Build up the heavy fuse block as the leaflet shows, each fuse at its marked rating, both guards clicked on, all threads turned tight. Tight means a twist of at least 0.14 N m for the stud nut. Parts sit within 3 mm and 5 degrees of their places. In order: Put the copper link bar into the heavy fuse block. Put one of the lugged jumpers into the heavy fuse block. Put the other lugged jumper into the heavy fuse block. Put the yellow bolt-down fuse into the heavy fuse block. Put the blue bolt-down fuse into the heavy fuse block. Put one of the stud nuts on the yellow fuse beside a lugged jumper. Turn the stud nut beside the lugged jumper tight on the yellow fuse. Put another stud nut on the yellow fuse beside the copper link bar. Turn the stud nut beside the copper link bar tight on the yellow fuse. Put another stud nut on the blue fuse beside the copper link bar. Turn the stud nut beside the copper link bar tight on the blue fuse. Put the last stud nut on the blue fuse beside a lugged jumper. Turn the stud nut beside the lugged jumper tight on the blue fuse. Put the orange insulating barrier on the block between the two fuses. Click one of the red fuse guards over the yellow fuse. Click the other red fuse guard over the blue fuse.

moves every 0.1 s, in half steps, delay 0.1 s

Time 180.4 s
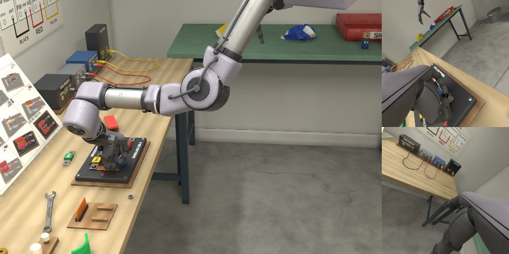C527 R555632700500600500414500550096t515488623i526605624m505606625r484606622l460602603e650567658 L442669519499600500451499413001t515466608i522444609m505455564r488457556l472460551e504598484

L503504503499626499500
L504502501500620497500
L503502503500584497500
L503502503499536499500
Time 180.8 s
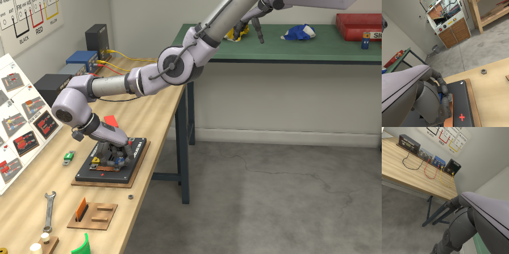C527 R555632700500600500414500550096t515488623i526605624m505606625r484606622l460602603e650567658 L442669519500600500402500480001t515465608i522443609m505455564r488457556l472460551e490591508

hold
L503502503500502500500
hold
Lt502489495i499511494m500500499
L503500503t501495498i500505498
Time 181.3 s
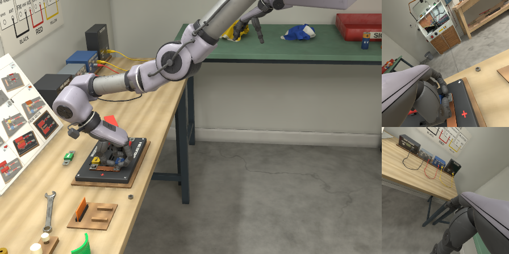C527 R555632700500600500414500550096t515488623i526605624m505606625r484606622l460602603e650567658 L442669519500600500401500488001t515465608i522443610m505455564r488457556l472460551e489589512

L503496503t500501500i500499500m500500501
L500496503500496500500m500500501
L500498503500488500500i500498500
L497500500500454500500t500501500i500498500
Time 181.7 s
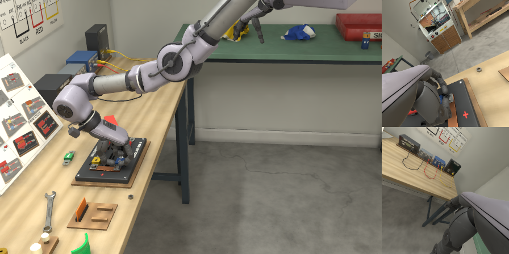C527 R555632700500600500414500550096t515488623i526605624m505606625r484606622l460602603e650567658 L442668519500600500401500486002t515466608i522443610m505455564r488457556l472460551e490590511

L496502499500412500500t500502500i500497500m500501504r500501504l500501503
L496500496500384500500i500497500m500501505r500501505l500501504
L497500497501376501500m500500506r500502506l500501504
L499500499501374501500t501500500m500500505r500501505l500501505
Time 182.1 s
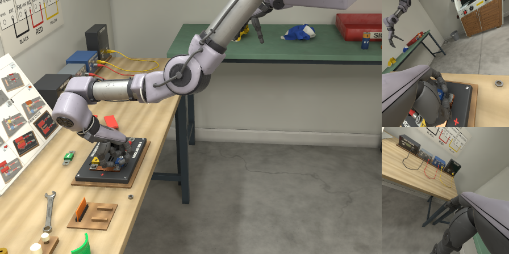C527 R554632700500600500414500550096t515488623i526605624m505606625r484606622l460602603e650566658 L442668519500600498428499430005t515468608i522440610m505456568r488459560l473461554e494594499

L499500499503374500500m500501505r500501504
L499498499504376501500m500501503l500501503
L500498497503378503500r500500502l500501502
L500500497503378503500m500500501r500500501
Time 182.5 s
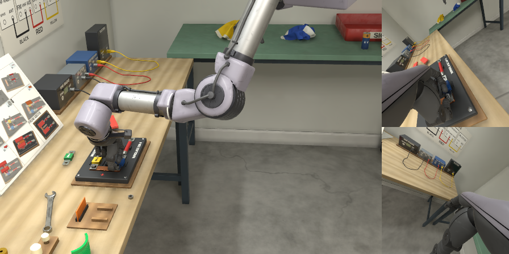C527 R555632700500600500414500550096t515488623i526605624m505606625r484606622l460602603e650566658 L441668519501600498508498400005t516468608i522439610m505457574r489460565l473462558e512600476

L500500497503378503500
L499500499501382504500
L501498499500382503500
L501500499500382503500
